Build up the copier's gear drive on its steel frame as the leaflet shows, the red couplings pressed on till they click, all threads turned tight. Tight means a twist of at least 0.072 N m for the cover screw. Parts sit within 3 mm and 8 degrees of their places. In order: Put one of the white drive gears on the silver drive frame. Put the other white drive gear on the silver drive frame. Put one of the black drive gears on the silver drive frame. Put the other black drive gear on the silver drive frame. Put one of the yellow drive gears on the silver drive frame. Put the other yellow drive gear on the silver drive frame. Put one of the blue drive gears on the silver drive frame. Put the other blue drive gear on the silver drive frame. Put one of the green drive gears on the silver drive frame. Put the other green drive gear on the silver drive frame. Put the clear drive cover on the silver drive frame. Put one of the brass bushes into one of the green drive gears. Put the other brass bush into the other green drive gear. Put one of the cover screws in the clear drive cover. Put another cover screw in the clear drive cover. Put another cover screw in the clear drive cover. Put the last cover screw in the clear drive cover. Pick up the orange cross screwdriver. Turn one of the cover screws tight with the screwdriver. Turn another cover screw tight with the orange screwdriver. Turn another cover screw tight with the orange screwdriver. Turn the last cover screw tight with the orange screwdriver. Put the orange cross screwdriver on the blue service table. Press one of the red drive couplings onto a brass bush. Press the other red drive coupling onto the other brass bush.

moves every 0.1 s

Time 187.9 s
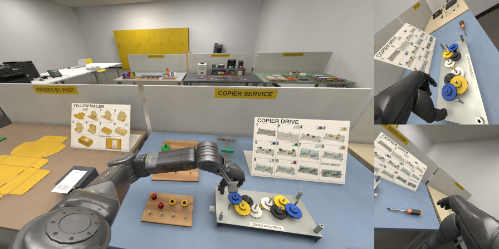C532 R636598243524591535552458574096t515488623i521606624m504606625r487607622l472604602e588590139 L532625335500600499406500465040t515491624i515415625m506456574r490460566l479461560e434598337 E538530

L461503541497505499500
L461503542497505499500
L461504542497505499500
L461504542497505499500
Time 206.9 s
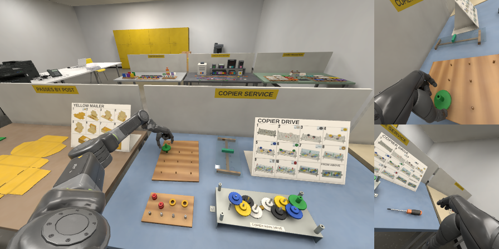C532 R636598243525591535552458574096t515488623i521606624m504606625r487607622l472604602e589590138 L461634413509599487415501448040t515491625i515415625m506457574r490460566l479460559e415581335 E538530

L500503500
L500508500499499501500
L500511500e502500501
L500512500
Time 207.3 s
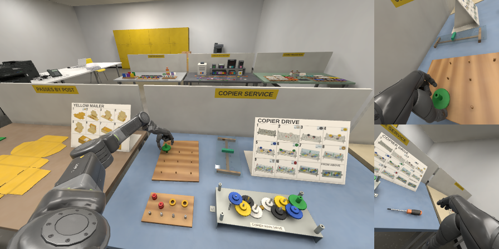C532 R636597243525591535552458574096t515488623i521606624m504606625r487607622l472604602e589590138 L461637413508599486415499447040t515491625i515415625m506457574r490460566l479460559e415582336 E538530

L500509500
L501507499
L500504500
hold
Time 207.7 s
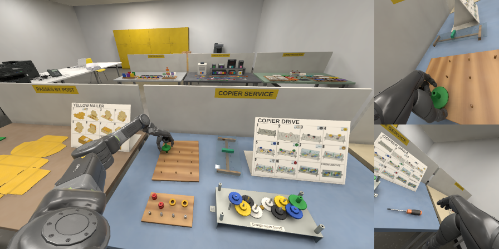C532 R636597243525591535552458574096t515488623i521606624m504606625r487607622l472604602e589590138 L460640413508599486415499447040t515491625i515415625m506457574r490460566l479460559e416583336 E538530

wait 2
Lt500495500i500505500
hold
Li500505500
Lt500497500i500505500
Lt500497500i500505500
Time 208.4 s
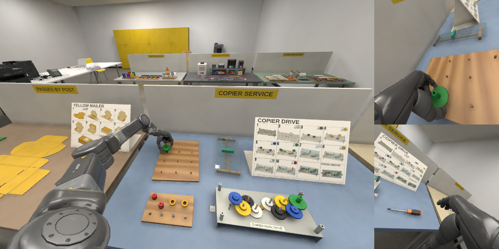C532 R636597243525591535552458574096t515488623i521606624m504606625r487607622l472604602e589590138 L460640413508599486415499447033t515487625i515422625m506457574r490460566l479460559e416583336 E538530

Lt500501500i500501500
Lt501494499i501506499m500500499r500500499l500500499
Lt501487498i502511498m500500497r500500497l500500497
Lt501483498i502515498
Lt500485498m500500497r500500497l501500497
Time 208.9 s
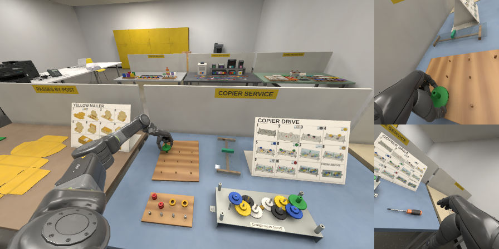C532 R636597243525591535552458574096t515488623i521606624m504606625r487607622l472604602e589590138 L460640413508599486415499447030t515485624i516423625m506456571r490460563l479460557e416583336 E538530

Lt501483498i501517498m500500497r500500497
Li501517497m500500497r500500497l500500498
Lm500500497r500500497l500500498
hold
Lm500500497r500499498l500499498
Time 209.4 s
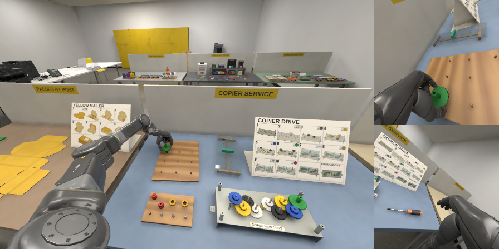C532 R636597243525591535552458574096t515488623i521606624m504606625r487607622l472604602e589590138 L460640413508599486415499447030t515485624i515424626m506456567r491460559l479460554e416583336 E538530

hold
L501494500m500500497r499499498l500499498
L502488498500501500500
L508482490500504500500
